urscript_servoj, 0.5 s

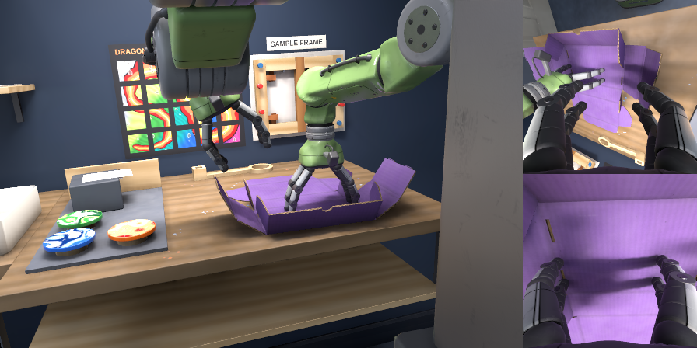R joints -17 28 23 29 29 -95 -45, 584 -40 14, 1 0 -100, -1 100 0, 126, tips 18 -74 146, 18 74 146, -18 74 146, -18 -74 146. L joints 5 -3 55 53 70 -126 -45, 553 133 162, 10 -42 -90, 3 91 -42, 79, tips 18 48 151, 18 -48 151, -18 -45 151, -18 45 152. Torso joints 814. Base. Camera -223 229 320, 95 -16 -26, -18 -98 -6
servoj([-0.3017, 0.4860, 0.4035, 0.5068, 0.4991, -1.6618, -0.7787]) # right
rq_move(0) # right
set_thumb([0.018, -0.074, 0.146]) # right
set_index([0.018, 0.074, 0.146]) # right
set_middle([-0.018, 0.074, 0.146]) # right
set_ring([-0.018, -0.074, 0.146]) # right
servoj([0.0865, -0.0478, 0.9678, 0.9326, 1.2247, -2.2042, -0.7824]) # left
rq_move(94) # left
set_thumb([0.018, 0.048, 0.151]) # left
set_index([0.018, -0.048, 0.151]) # left
set_middle([-0.018, -0.045, 0.151]) # left
set_ring([-0.018, 0.045, 0.152]) # left
set_torso([0.814])
set_base([0.000, 0.000, 0.0000])

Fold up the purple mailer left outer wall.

servoj([-0.3004, 0.4883, 0.3710, 0.4999, 0.4813, -1.6231, -0.7972]) # right
rq_move(18) # right
set_thumb([0.018, -0.072, 0.147]) # right
set_index([0.018, 0.067, 0.149]) # right
set_middle([-0.018, 0.071, 0.147]) # right
set_ring([-0.018, -0.072, 0.148]) # right
servoj([0.0857, -0.0404, 0.9639, 0.9275, 1.2233, -2.2025, -0.7832]) # left
rq_move(151) # left
set_thumb([0.018, 0.033, 0.146]) # left
set_index([0.018, -0.034, 0.148]) # left
set_middle([-0.018, -0.032, 0.148]) # left
set_ring([-0.018, 0.033, 0.148]) # left
set_torso([0.813])
set_base([0.000, 0.000, 0.0001])
